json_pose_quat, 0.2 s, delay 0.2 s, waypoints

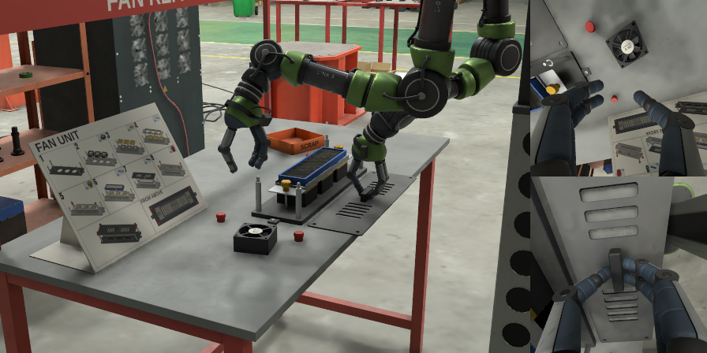R 295 4 26, 0 0 -100, -100 0 0, 12, tips 0 -17 145, 12 12 147, -12 12 146. L 470 345 178, 0 0 -100, 42 91 0, 41, tips 0 30 145, 12 -29 147, -12 -28 146. Base. Camera -259 1625 647, 44 -84 -32, -89 -46 -1
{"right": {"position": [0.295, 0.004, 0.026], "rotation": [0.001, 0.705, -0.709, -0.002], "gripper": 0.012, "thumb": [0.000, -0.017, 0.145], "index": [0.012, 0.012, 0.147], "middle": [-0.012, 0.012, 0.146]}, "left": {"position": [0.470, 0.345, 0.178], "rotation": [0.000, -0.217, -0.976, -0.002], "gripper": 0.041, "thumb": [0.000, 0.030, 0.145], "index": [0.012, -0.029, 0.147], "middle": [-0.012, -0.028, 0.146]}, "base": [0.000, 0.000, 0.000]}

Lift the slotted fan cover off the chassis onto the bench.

{"right": {"position": [0.295, 0.004, 0.057], "rotation": [0.000, 0.705, -0.709, 0.002], "gripper": 0.033, "thumb": [0.000, -0.031, 0.145], "index": [0.012, 0.029, 0.147], "middle": [-0.012, 0.028, 0.146]}, "left": {"position": [0.469, 0.346, 0.178], "gripper": 0.042, "thumb": [0.000, 0.029, 0.144], "index": [0.012, -0.030, 0.146], "middle": [-0.012, -0.029, 0.146]}}
